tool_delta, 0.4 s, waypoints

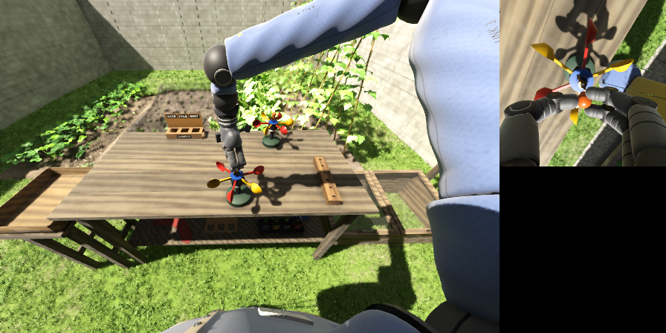R -68 463 485, 2 100 -7, 44 -7 -90, 9, tips 0 -17 158, 15 14 160, -15 14 160. Base. Camera 1507, 0 70 72, 100 0 0

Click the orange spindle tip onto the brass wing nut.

R511500504500500500492t500511495i500490494m500488493 B500500500
